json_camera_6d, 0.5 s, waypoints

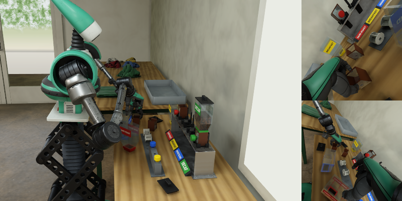R -101 54 1519, -9 91 41, 57 -29 77, 50, tips 15 2 124, 15 91 125, 6 44 74, -10 40 66, -21 39 59. L -96 116 1894, 0 88 48, -99 -5 9, 27, tips 15 -17 124, 15 -73 125, 7 -45 63, -10 -43 56, -22 -42 51. Base. Camera 1484, 2 -95 -30
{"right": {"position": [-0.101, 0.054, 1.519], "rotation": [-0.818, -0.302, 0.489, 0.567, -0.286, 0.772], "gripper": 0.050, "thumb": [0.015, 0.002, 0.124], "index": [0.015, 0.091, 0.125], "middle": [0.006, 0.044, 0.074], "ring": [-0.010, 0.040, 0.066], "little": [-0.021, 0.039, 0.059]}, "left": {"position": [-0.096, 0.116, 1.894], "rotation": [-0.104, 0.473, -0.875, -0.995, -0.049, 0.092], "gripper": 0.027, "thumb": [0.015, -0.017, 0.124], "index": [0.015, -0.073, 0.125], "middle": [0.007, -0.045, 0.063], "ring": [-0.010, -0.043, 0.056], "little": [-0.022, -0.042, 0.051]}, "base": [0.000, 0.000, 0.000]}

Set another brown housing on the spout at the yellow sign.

{"right": {"position": [-0.118, 0.099, 1.519], "rotation": [-0.671, -0.562, 0.484, 0.679, -0.204, 0.705], "gripper": 0.050, "thumb": [0.015, 0.003, 0.124], "index": [0.015, 0.090, 0.125], "middle": [0.006, 0.044, 0.074], "ring": [-0.010, 0.040, 0.066], "little": [-0.021, 0.039, 0.059]}, "left": {"position": [-0.096, 0.116, 1.893], "rotation": [-0.104, 0.474, -0.875, -0.995, -0.049, 0.092], "gripper": 0.012, "thumb": [0.015, -0.029, 0.122], "index": [0.016, -0.063, 0.124], "middle": [0.007, -0.045, 0.062], "ring": [-0.011, -0.042, 0.057], "little": [-0.021, -0.042, 0.051]}, "base": [0.000, 0.000, 0.000]}
